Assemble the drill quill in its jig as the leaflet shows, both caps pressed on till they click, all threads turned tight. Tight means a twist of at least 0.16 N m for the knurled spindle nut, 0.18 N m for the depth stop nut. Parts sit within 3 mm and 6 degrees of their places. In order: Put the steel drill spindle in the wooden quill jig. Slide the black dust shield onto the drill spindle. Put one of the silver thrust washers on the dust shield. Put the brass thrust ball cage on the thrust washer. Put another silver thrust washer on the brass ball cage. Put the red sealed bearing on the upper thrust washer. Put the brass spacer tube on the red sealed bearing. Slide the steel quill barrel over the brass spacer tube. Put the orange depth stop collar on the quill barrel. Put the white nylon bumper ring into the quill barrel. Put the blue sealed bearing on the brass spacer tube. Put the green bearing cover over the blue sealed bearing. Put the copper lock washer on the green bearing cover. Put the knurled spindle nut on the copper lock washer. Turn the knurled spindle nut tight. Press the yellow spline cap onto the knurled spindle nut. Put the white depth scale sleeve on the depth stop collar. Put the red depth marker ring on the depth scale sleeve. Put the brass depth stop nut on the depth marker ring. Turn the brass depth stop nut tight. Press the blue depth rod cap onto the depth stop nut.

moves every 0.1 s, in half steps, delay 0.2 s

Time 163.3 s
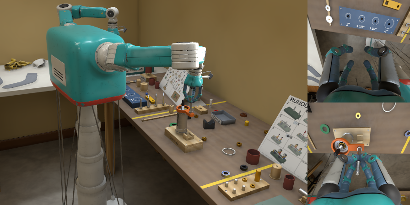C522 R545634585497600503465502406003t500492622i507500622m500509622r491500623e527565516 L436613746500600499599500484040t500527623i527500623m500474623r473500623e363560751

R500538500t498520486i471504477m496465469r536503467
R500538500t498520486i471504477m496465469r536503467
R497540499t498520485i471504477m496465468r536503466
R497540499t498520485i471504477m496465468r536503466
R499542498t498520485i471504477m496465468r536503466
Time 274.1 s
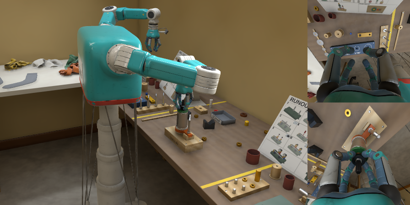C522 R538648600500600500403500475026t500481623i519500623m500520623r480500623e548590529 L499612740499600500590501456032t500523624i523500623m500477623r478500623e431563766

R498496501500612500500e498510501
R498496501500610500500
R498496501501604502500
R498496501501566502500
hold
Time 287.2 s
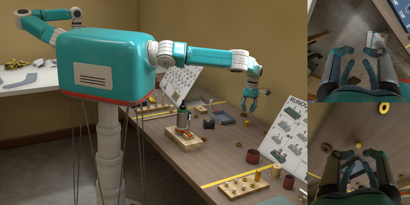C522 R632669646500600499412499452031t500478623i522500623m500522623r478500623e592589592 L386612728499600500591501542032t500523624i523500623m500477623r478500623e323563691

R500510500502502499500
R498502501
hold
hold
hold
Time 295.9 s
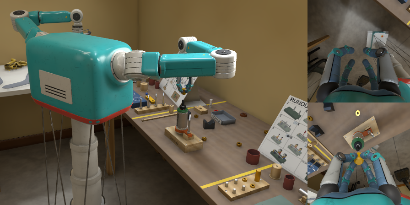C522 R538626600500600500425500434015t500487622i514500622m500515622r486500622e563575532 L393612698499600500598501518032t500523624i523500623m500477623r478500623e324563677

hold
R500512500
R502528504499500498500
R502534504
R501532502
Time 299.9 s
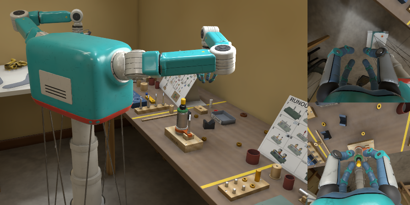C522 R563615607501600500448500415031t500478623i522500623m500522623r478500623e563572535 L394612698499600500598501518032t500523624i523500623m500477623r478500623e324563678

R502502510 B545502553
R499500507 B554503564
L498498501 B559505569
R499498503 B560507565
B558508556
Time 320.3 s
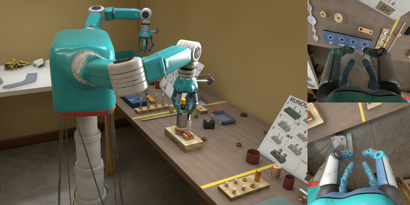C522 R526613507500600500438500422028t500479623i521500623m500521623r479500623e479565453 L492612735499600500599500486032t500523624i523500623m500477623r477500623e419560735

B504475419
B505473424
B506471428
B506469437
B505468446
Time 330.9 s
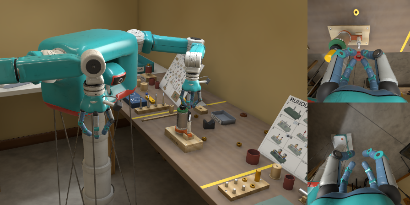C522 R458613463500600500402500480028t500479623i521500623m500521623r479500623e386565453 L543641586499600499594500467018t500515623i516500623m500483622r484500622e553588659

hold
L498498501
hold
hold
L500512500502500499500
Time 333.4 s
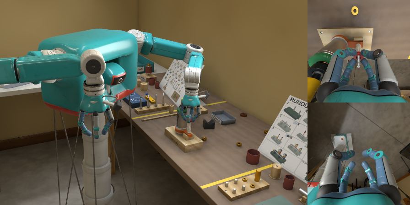C522 R458613463500600500402500480028t500479623i521500623m500521623r479500623e386565453 L543658586500600500594500467018t500515623i516500622m500483622r484500622e551597658

L498498501t500502500i502500500m500498500r498500500
L498494501t500503500i503500500m500497500r497500500
L498478501t500504500i504500500m500496500r496500500
L498458501t500506500i506500500m500494500r494500500
L498434501t500505500m500496500
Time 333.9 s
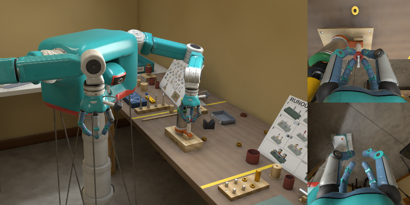C522 R458613463500600500402500480028t500479623i521500623m500521623r479500623e386565453 L543658586500600500594500467023t500518623i518500623m500481622r482500623e551597658

L501414502t500504500
L505402507501502502500
L514404516501504502500
L535430539502508499500
L557464560502512499500m500499500
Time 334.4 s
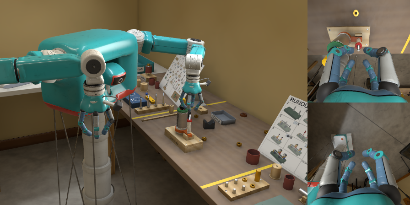C522 R458613463500600500402500480028t500479623i521500623m500521623r479500623e386565453 L544640586499600500594501467035t500524623i524500623m500476622r476500623e553588659

L569494572500514500500
L572514573500514500500
L571526572500512500500
L570530570500512500500
L568534571502512499500
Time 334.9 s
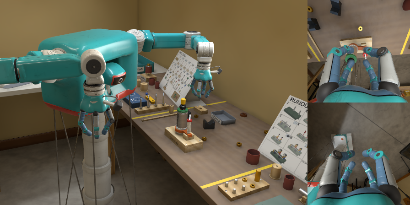C522 R458613463500600500402500480028t500479623i521500623m500521623r479500623e386565453 L558633601499600500590501457036t500525623i524500623m500475623r476500623e549581673

L565534568502512499500e483500536
L557530560500512500500e486500528
L549524551499510498500e492500517
L534520537499508498500
L524510524
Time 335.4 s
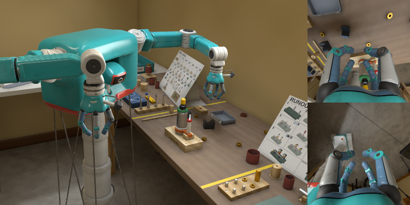C522 R458613463500600500402500480028t500479623i521500623m500521623r479500623e386565453 L576642619499600500585501448036t500525623i524500623m500475623r476500623e545582684

L513504514502502499500
hold
L498498501500500500500
hold
hold
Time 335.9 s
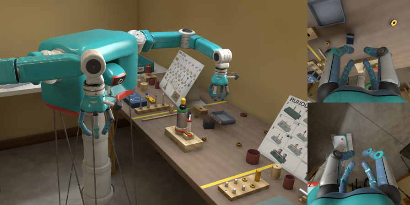C522 R458613463500600500402500480028t500479623i521500623m500521623r479500623e386565453 L582645625499600501583501444036t500525623i524500623m500475623r476500623e544582686

B508500495
B521500486
B534499476
L509502490 B546499469
B555499463
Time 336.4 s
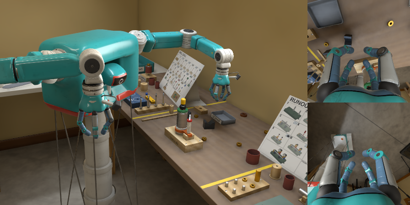C522 R457612461501600500402501482028t500479623i521500623m500521623r479500623e387565451 L585645621500600500582500443036t500525623i524500623m500475623r476500623e549582681

R498498501 B559498460
B559497462
B554497467
B546496476
B535495488
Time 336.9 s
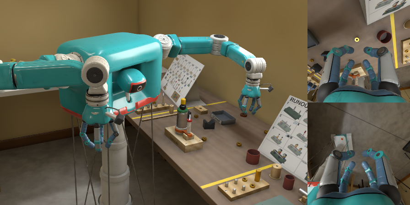C522 R463613443500600500400500497028t500479623i521500623m500521623r479500623e391565444 L613645581499600501573501431036t500525623i524500623m500475623r476500623e585582648

R495494504 L494494507 B521494504
R496494506 L495494509
hold
hold
hold
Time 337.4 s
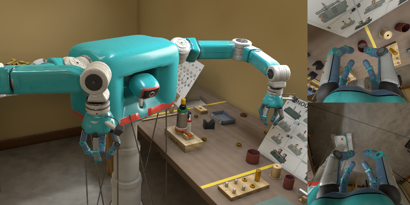C522 R467613432500600500400500504028t500479623i521500623m500521623r479500623e395565439 L626645560499600501568501427036t500525623i524500623m500475623r476500623e602582629

hold
hold
hold
hold
hold
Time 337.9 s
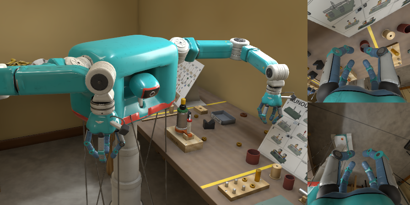C522 R468613432500600500400500503028t500479623i521500623m500521623r479500623e396565438 L626645562499600501569501427036t500525623i524500623m500475623r476500623e601582630

hold
L505486517500502500500 B500500500
L513472536500504500500
L524458555500506500500
L530448572500506500500
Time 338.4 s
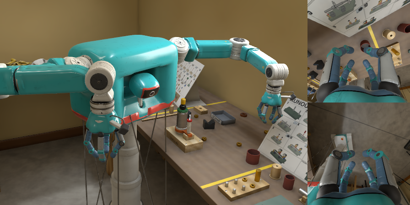C522 R468613432500600500400500503028t500479623i521500623m500521623r479500623e396565438 L626644564499600501568501427036t500525623i524500623m500475623r476500623e601582631

L534440583500508500500
L538440586500508500500
L542450591500508500500
L541462593500508500500
L543478599500508500500
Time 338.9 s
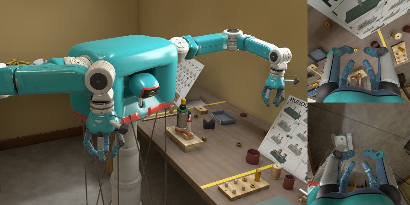C522 R468613433500600500400500503028t500479623i521500623m500521623r479500623e396565438 L635631582499600500564501423036t500525623i524500623m500475623r476500623e596573644

L544494601500510500500
L545514598502510499500
L543534593502508499500
L534560577500508500500
L524584555499508498500
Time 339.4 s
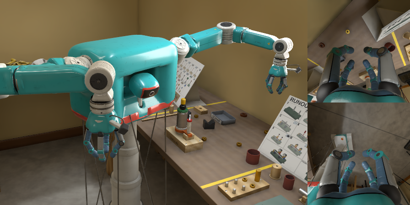C522 R468613433500600500400500503028t500479623i521500623m500521623r479500623e396565438 L647628608499600500557500418036t500525623i524500623m500475623r476500623e590567653

L514602533499510498500
L507608516500510500500
L504608505500508500500
L501608502501506497500
L499600503499504498500
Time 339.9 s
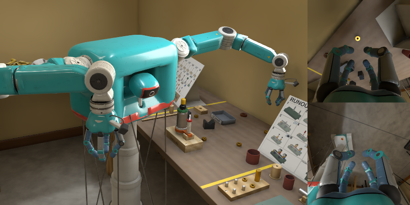C522 R468613433500600500400500503028t500479623i521500623m500521623r479500623e396565438 L653651621499600500550500413036t500525623i524500623m500475623r476500623e591576653

L499588503
L500568500500500500500
L500548500
L500528500
L498512501
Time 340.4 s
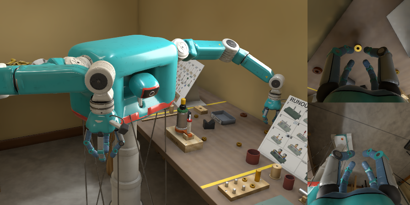C522 R468613433500600500400500503028t500479623i521500623m500521623r479500623e396565438 L653676622500600500547500412036t500525623i524500623m500475623r476500623e594590648

L498502501
hold
L500498500
hold
hold
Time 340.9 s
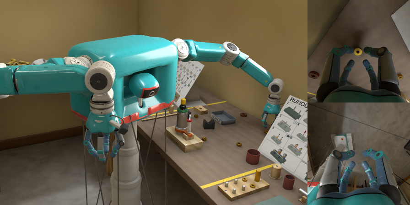C522 R468613433500600500400500503028t500479623i521500623m500521623r479500623e396565438 L653681622500600500547500412036t500525623i524500623m500475623r476500623e594592647

L493514505e501500497
L487532510
L488540507
L493538505
L499528503
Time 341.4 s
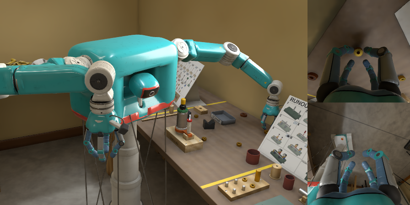C522 R468613433500600500400500503028t500479623i521500623m500521623r479500623e396565438 L652684622500600500547500412036t500525623i524500623m500475623r476500623e594593647

L500518500
hold
hold
Lm500500501r499500501
hold
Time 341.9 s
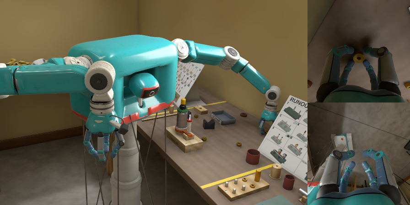C522 R468613433500600500400500503028t500479623i521500623m500521623r479500623e396565438 L651691623500600500547500412036t500525623i524500623m500475622r476500623e594598645

Lt500496501i497500501m500503501r503500501
L498496501t500496500i496500500m500504500r504500500
L498492501t500495500i496500500m500505500r505500500
Lt500494500i495500500m500505500r505500500
L500494500i495500500m500505500r505500500
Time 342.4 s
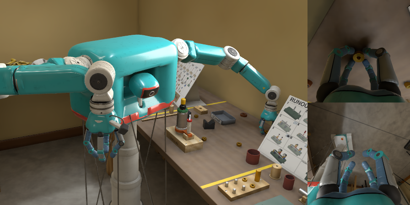C522 R468613433500600500400500503028t500479623i521500623m500521623r479500623e396565438 L651691623500600500547500412030t500521623i522500623m500478623r479500623e594597645

Lt500495500i495500500m500505500r505500500
Lt500498499i498500499m500502499r502500499
Lt500492496i490500495m500511495r510500495
Lt500487493i482500490m500519490r518500490
Lt500483490i477500486m500524486r523500486
L498494501t500484491i478500487m500523487r522500487
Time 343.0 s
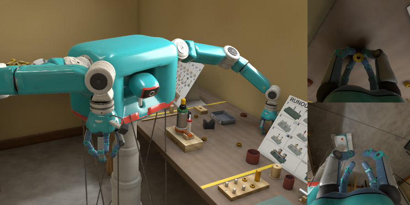C522 R468613433500600500400500503028t500479623i521500623m500521623r479500623e396565438 L651690623500600500547500412022t500517624i518500623m500481623r482500623e594597645

L498478501i478500488
L501454502
L500426500
L498406501
L497394499
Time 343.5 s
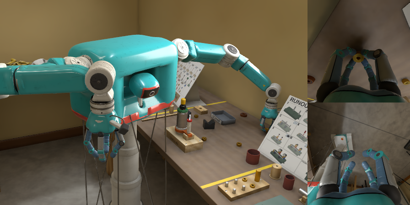C522 R468613433500600500400500503028t500479623i521500623m500521623r479500623e396565438 L651686623500600500547500412020t500516623i517500622m500482623r483500622e594594647

L497390499
L498388495500498500500
L497388493500494500500
L494388485500494500500
L491390480500494500500
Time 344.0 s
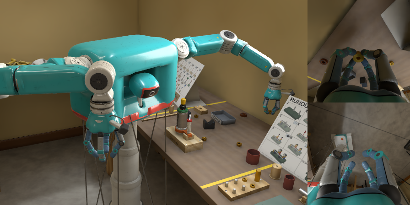C522 R468613433500600500400500503028t500479623i521500623m500521623r479500623e396565438 L651659622500600500548500412020t500516623i517500622m500482623r483500622e591577653

L489396465500494500500
L485402452500492500500
L482414434500492500500
L478428420501494502500
L476446410501494502500
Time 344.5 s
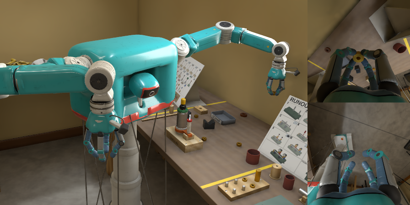C522 R468613433500600500400500503028t500479623i521500623m500521623r479500623e396565438 L649631615501600500553500415020t500516623i517500622m500482623r483500622e588567655

L476464406498494501500
L477496403498494501500
L474524402500494500500
L474540402500494500500e531530442
L476540401500494500500e529528437
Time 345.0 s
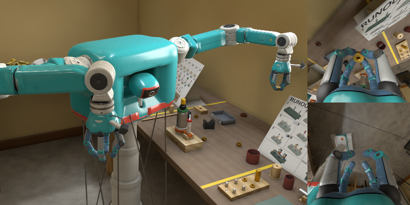C522 R468613433500600500400500503028t500479623i521500623m500521623r479500623e396565438 L643619590500600500558500419020t500516623i517500622m500482623r483500622e594569645

L474540400498494501500
L474540402498494501500
L475538404499492498500
L476538406499492498500
L477534414
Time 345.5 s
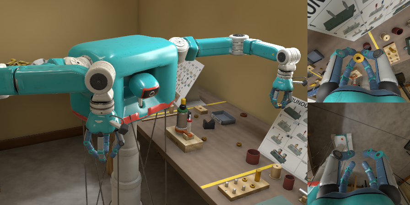C522 R468613433500600500400500503028t500479623i521500623m500521623r479500623e396566438 L636631564500600500562500422020t500516623i517500622m500482623r483500622e602578628

L479528428500496500500
L485520446500496500500
L488512464
L493506484
L498500496
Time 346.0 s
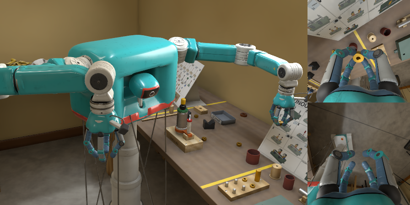C522 R468613432500600500400500503028t500479623i521500623m500521623r479500623e396566438 L631640542500600501566500425020t500516623i517500622m500482623r483500622e604585610

hold
hold
hold
B498500506
B493500515
B488500528
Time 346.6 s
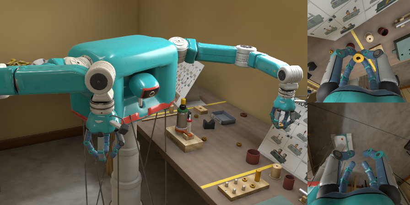C522 R468613433500600500400500503028t500479623i521500623m500521623r479500623e396566438 L630641540500600500567500425020t500516623i517500622m500482623r483500622e604586608

R496496506 L494494507 B484500539
L496496506500498500500 B479501550
B475502560
R500496500 L499496503 B472503571
B470504582
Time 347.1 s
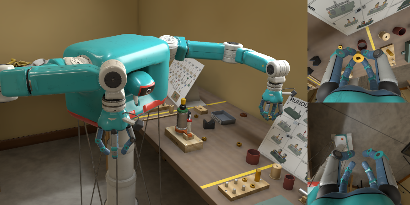C522 R476613437500600500400500491028t500479623i521500623m500521623r479500623e403566435 L624641563500600501575500434020t500516623i517500622m500482623r483500622e593586625

R501498502 L499498503 B468505594
Li479499489m500523486r521499488 B466505604
R501498502500498500500 L500498504 B466506608
B467508606
B468510605
